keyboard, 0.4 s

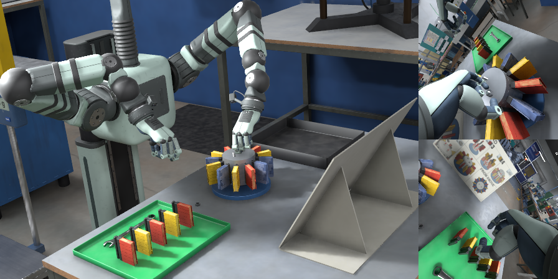R -163 603 1399, 2 100 -1, 77 -2 -64, 13, tips 14 21 90, 14 58 91, 5 36 62, -8 34 55. L 33 682 1600, 1 100 1, 49 -1 87, 15, tips 14 -20 91, 14 -59 91, 5 -37 62, -8 -34 55. Base. Camera 784, -3 37 93, 100 9 0

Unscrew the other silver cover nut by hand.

R> s1 L> a1 s2 e35
